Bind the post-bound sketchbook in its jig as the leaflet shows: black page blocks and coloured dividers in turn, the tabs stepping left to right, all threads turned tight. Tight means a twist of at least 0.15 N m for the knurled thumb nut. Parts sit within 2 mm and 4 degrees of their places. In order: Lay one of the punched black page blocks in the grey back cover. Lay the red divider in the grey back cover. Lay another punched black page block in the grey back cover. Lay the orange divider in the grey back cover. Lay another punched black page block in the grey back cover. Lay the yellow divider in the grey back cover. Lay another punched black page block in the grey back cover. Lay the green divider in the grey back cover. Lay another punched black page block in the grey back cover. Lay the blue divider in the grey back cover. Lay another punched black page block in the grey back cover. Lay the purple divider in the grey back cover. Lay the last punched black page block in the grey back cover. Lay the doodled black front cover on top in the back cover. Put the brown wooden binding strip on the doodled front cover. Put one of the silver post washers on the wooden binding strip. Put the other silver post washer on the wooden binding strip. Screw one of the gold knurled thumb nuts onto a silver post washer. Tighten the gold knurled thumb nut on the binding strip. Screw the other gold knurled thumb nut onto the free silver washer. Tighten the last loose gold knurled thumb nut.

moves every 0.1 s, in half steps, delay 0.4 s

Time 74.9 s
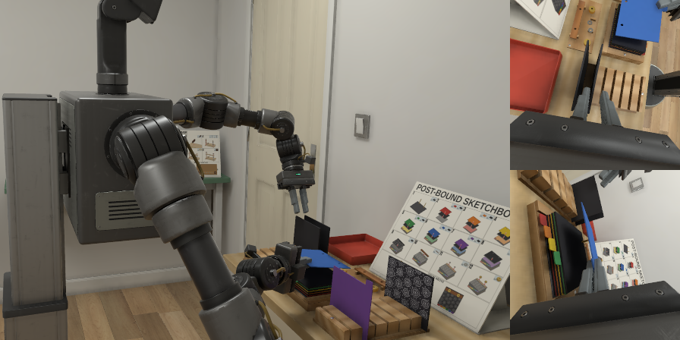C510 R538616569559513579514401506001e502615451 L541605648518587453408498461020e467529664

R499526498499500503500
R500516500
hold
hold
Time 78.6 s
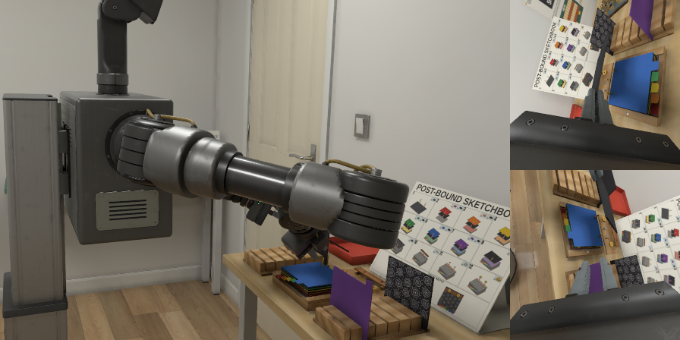C510 R541599540532566568570435529019e541547433 L533598591589542484455587481003e452564671

R539506462484498536500 L498548486511498471500e464576442
R538506462484498536500 L497540493509498476500
R536506463484500536500 L496530497506498484500
R536506463484500536500 L497518499504500489500
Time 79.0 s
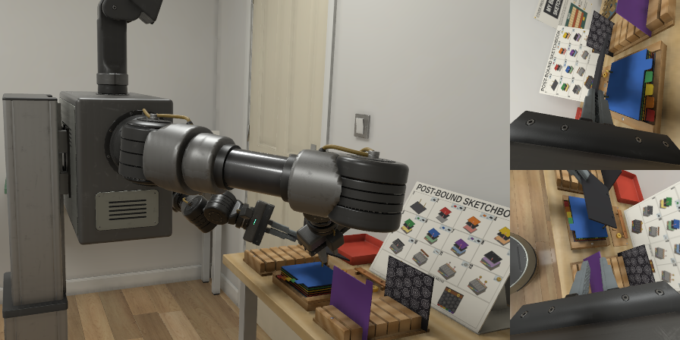C510 R546600535519576562581452534019e540541430 L532607587595529485469594488003e441593659

R534502464485500534500 L499508498
R531502468488500530500 L500504500501500497500
R524502476491500522500
R516500486493500514500
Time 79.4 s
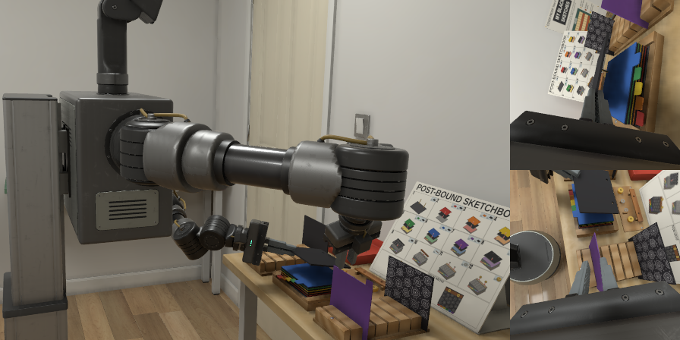C510 R554601527498585553590478538019e540536430 L531615585598515488484598493003e435605650

R506500493 L500498500
R501500497499500503500
hold
hold
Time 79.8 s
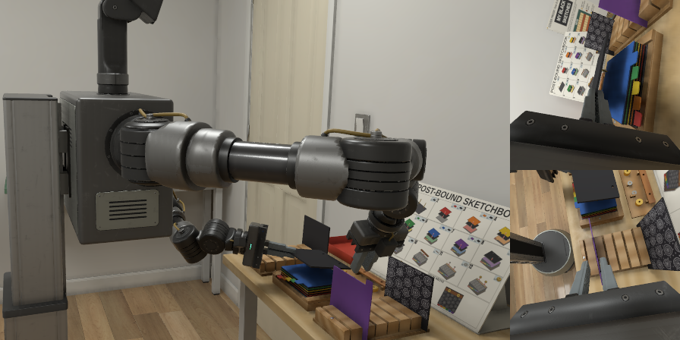C510 R560602521481586546592499539019e542534435 L531616585598514488485599494003e434606649

hold
hold
hold
R498516501 L499500498501500497500
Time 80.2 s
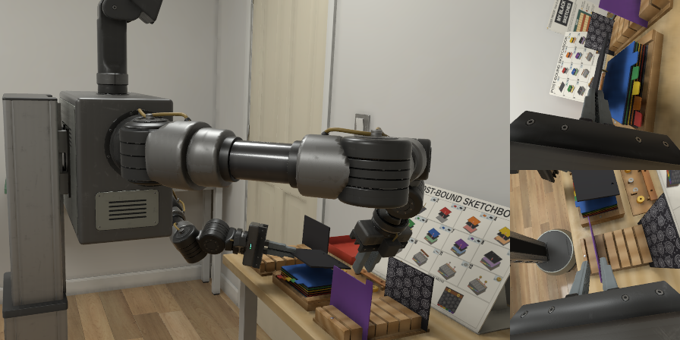C510 R561602520479586546592502539019e543534436 L531616585598514488485599494003e434606649

R498532501 L497504499
R498548501 L497508499501502497500
R500550500 L498512501501502497500
R498538501e504512503 L498522501
R500520500497500499480 L500528500498500501500
L499526498
